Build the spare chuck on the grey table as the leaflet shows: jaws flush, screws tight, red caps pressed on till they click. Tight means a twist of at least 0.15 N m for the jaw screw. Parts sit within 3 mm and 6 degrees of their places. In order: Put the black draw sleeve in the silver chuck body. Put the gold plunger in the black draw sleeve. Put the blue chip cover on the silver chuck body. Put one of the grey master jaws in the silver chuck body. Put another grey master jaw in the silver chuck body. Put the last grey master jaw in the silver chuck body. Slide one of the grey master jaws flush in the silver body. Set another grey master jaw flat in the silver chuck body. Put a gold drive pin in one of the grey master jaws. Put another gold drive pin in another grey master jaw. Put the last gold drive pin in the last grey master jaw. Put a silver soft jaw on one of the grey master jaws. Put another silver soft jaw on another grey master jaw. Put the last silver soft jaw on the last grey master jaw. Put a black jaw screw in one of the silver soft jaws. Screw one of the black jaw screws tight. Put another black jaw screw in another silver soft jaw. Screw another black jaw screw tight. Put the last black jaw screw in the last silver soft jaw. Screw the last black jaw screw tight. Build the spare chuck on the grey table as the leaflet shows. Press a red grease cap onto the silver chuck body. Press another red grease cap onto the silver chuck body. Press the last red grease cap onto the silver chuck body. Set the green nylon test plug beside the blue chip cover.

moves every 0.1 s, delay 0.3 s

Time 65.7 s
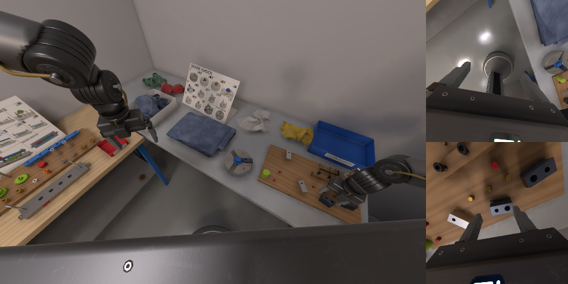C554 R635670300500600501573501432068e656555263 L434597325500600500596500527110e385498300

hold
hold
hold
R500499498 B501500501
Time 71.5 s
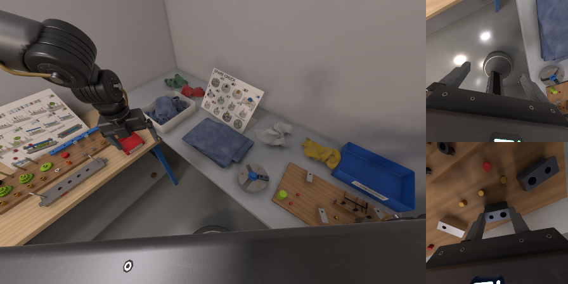C554 R646677262500600500562500421052e658549242 L434597325500600500596500528110e385498300

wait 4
R500495500e501496499
R500489500e501492494
R500483500
R499481501
R498479504
R498481508
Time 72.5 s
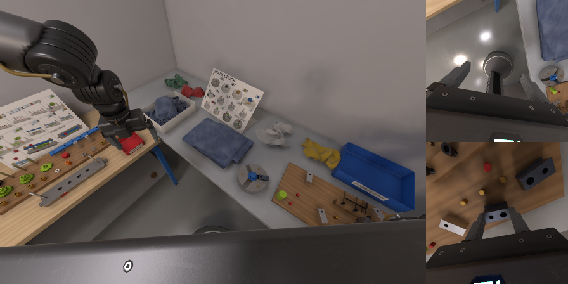C554 R646675262500600500562500421052e658548241 L434597325500600500596500528110e385498300

R497484516500501501500
R494486525
R492487534500501500500
R489489541500502499500
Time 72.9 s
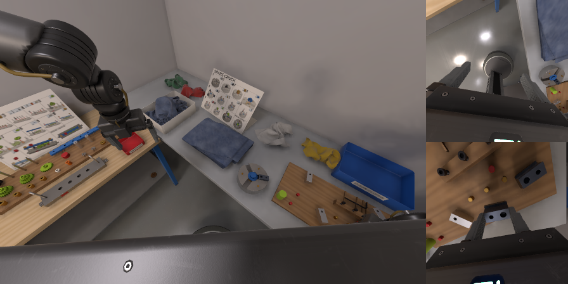C554 R646667264500600500562500421052e658544236 L434597325500600500596500528110e385498301

R486490545500502500500
R484491548500502500500
R483492547500502500500
R481493546500502500500
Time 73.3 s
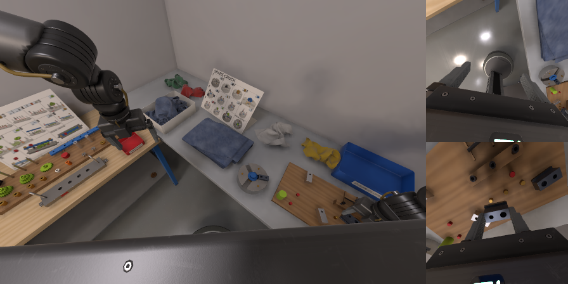C554 R641662281500600500560500420052e658547243 L434597325500600500596500528110e385498301

R479493544500502500500
R477494543500502500500
R475494541500502500500
R474494538500503500500
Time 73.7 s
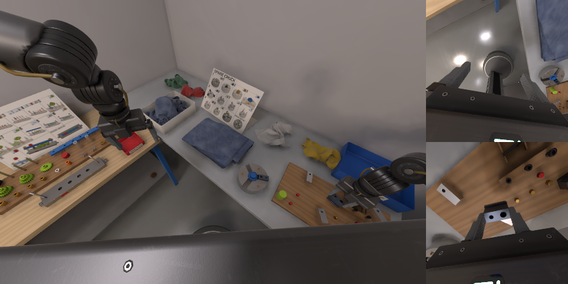C554 R635660298500600500557500418052e658551254 L434597325500600500596500528110e385498300

R473494536
R472495535500502500500e486507538
R470496533500502500500e484506538
R468496532501502499500e482507537
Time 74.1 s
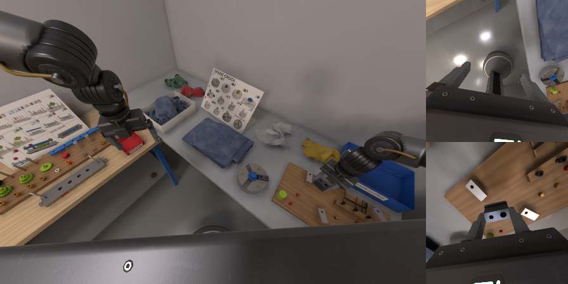C554 R625658315500600500554500416052e654557269 L434597325500600500596500528110e385498300

R467496529501502499500e481506535
R465496528500502500500
R464496526500502500500
R462497525500502500500
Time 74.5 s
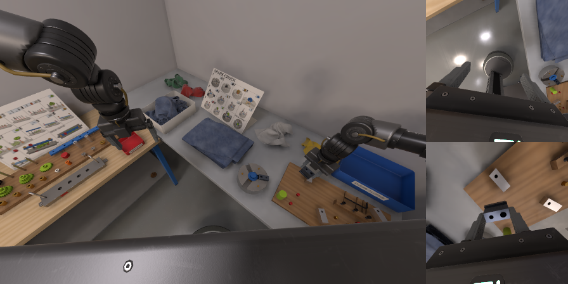C554 R612656328500600500552500415052e647560284 L434597325500600500596500528110e385498300

R461498523500502500500
R459498521500502500500e473499532
R457498519501503500500e470495533
R456498518e468498531
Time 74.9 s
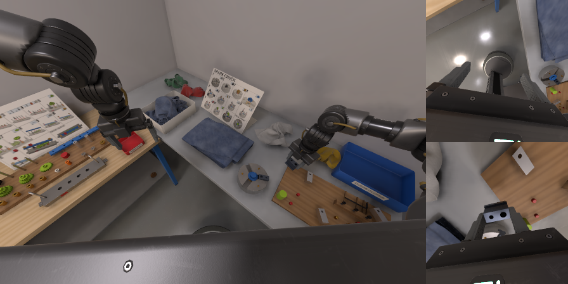C554 R595655340500600499549499413052e635563302 L434597325500600500596500528110e385498300

R454499516500502500500e466502529
R453500514500502500500e462498530
R451502512500502500500e461496528
R451502511500502500500
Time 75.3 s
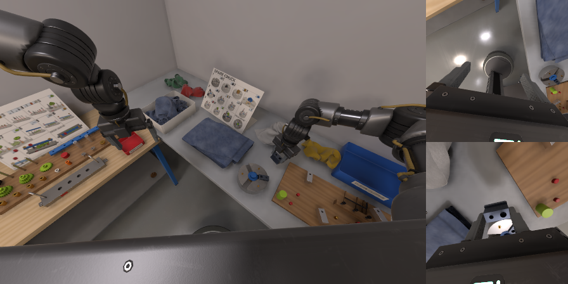C554 R580655347500600500547500411052e626562312 L434597325500600500596500528110e385498300

R452504508500502500500
R455505507500502501500
R462508504
R471510502501501500500
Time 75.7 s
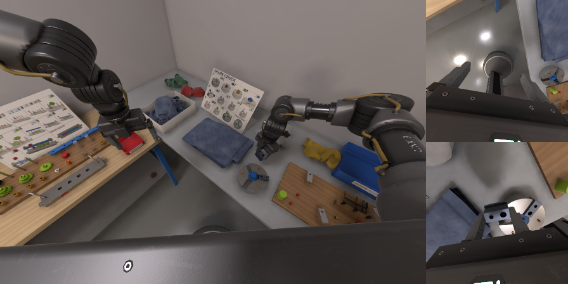C554 R560657352500600499544499410052e609562324 L434597325500600500596500528110e385498300

R480512501501501500500
R488515501
R495518500
R499519500
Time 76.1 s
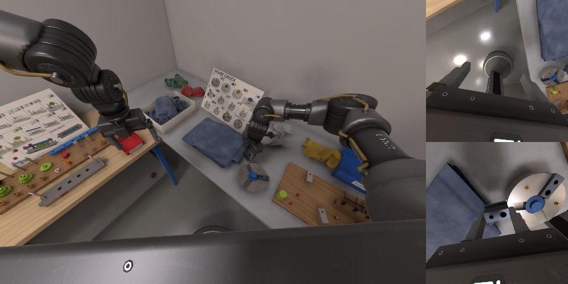C554 R545661354500600500542500409052e596566329 L434597325500600500596500528110e385498300

R500518499
R500515499
R500513499
hold
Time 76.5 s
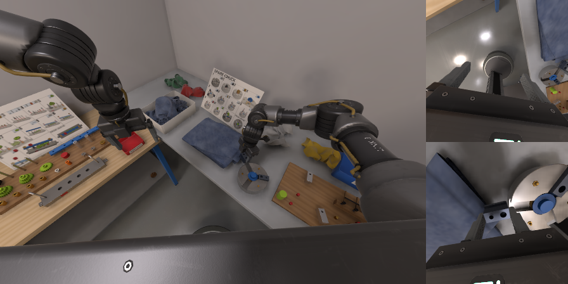C554 R543668354499600501542501409052e592572329 L434597325500600500596500528110e385498300

hold
hold
hold
hold
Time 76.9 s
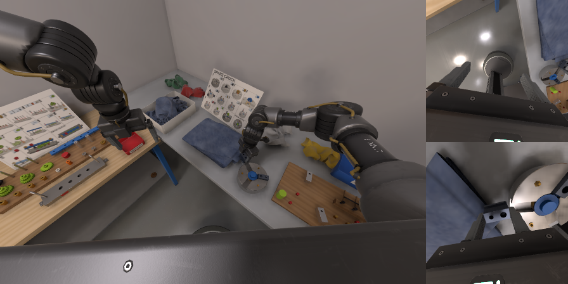C553 R543669356499600502541503409052e592573330 L434597326500600500596500528110e385498302

hold
hold
R501513499
R501516498497501498500
R501518497
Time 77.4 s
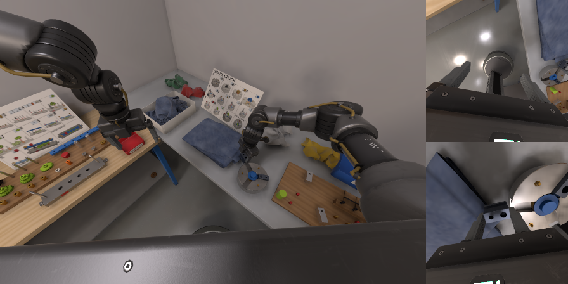C553 R543669355499600502541502409052e592573330 L434597325500600500596500528110e385498302

R502520496496502498500
R502522495495502498500
R502523495
R503516496496501497460
R503511495496500497490
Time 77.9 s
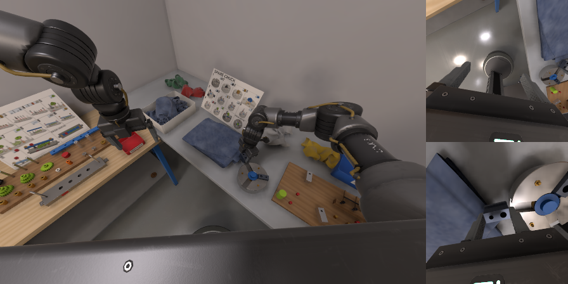C553 R543670355499600502539502408053e592574330 L434597326500600500596500528110e385498302

R502508495497500498490
R502508495497500499490
R501508494
hold
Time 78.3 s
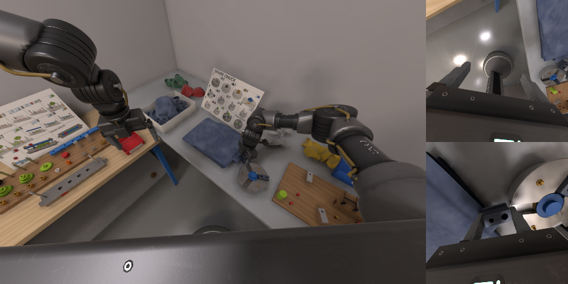C553 R543673354500600501539500408055e591575329 L434597325500600500596500528110e386498301

R502509493496501499500
R503509493496503499500
R504508492496505498500
R505507493497506498500
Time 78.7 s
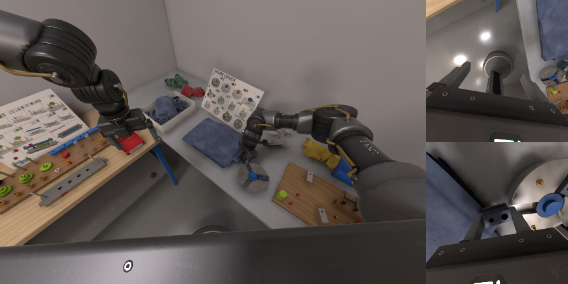C554 R543673354500600501538501408055e590575329 L434597325500600500596500528110e385498301

R506507492498506499500
R506507491498505499500
R501499500500500500490
R500498499499498500490
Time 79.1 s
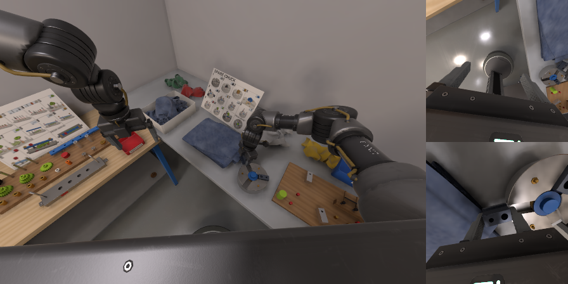C553 R543673352500600500533500405055e591576329 L434597325500600500596500528110e385498301

R500498499499499500490
R500499499499500499490
hold
hold
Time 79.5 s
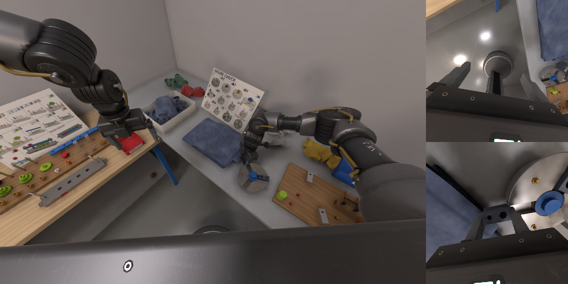C554 R543673352499600502531502405052e593576328 L434597325500600500596500528110e385498300

hold
R500499499499498500500
R499497500498495500500
R499495502498493499500
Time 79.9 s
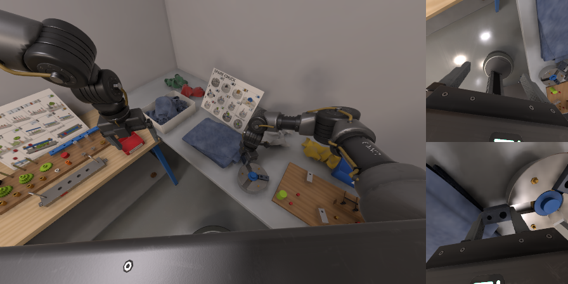C554 R543673352499600501531501405052e593576328 L434597325500600500596500528110e385498300

R499495502499494499500
R500497500
R500499498
R501499497500500500500
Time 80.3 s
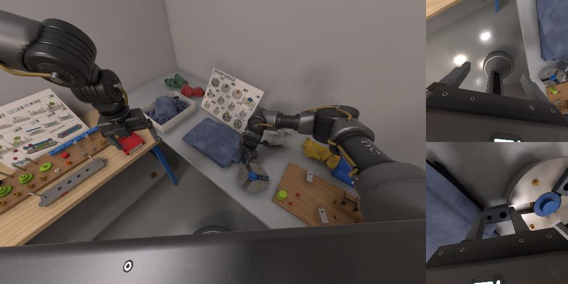C554 R543672352500600499536499407052e591575328 L434597325500600500596500528110e385498300

hold
R499499499
R498499499
hold
